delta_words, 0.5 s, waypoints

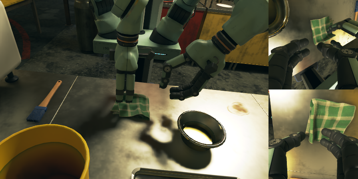R -3 374 480, -1 100 0, 6 0 -100, 40, tips 0 -32 177, 15 31 178, -15 30 178. L 142 317 447, -52 85 9, -84 -53 14, 20, tips 0 22 177, 15 -21 178, -15 -21 178. Camera 1210, 5 60 80, 100 -9 0

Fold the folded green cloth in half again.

R down 9 cw 1 close 4t500503500i500497500m500497500 L right 0 tipaway 0 open 1t500501500i500499500m500500500
